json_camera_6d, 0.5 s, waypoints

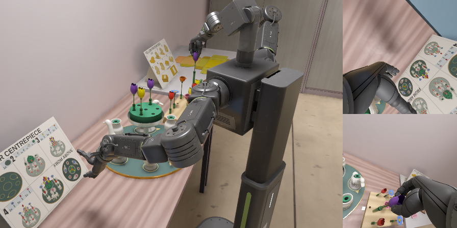R 121 -298 1516, -3 87 49, -65 -38 65, 19, tips 13 22 105, 20 53 106, 5 54 105, -9 36 49, -18 35 44. L -324 181 1112, -84 -7 53, -15 -92 -37, 81, tips 13 12 103, 17 -91 104, 4 -92 105, -11 -92 102, -23 -90 84. Base. Camera 864, 3 -88 -48
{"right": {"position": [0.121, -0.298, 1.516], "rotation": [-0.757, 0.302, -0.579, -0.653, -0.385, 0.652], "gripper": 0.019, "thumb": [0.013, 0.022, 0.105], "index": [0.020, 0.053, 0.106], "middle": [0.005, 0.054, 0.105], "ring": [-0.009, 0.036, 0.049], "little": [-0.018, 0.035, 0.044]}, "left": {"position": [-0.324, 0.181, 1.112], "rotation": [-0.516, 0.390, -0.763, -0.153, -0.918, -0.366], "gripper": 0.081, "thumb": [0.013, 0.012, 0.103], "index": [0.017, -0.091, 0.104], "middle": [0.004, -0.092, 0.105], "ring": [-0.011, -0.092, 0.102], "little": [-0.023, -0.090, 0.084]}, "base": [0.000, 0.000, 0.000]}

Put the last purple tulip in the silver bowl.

{"right": {"position": [-0.016, -0.205, 1.373], "rotation": [-0.752, 0.295, -0.589, -0.658, -0.379, 0.651], "gripper": 0.004, "thumb": [0.013, 0.029, 0.104], "index": [0.019, 0.050, 0.105], "middle": [0.005, 0.051, 0.104], "ring": [-0.009, 0.036, 0.048], "little": [-0.018, 0.035, 0.044]}, "left": {"position": [-0.324, 0.182, 1.112], "rotation": [-0.516, 0.389, -0.763, -0.153, -0.918, -0.366], "gripper": 0.081, "thumb": [0.013, 0.012, 0.103], "index": [0.017, -0.091, 0.104], "middle": [0.004, -0.091, 0.105], "ring": [-0.010, -0.092, 0.101], "little": [-0.023, -0.090, 0.085]}, "base": [0.000, 0.000, 0.000]}
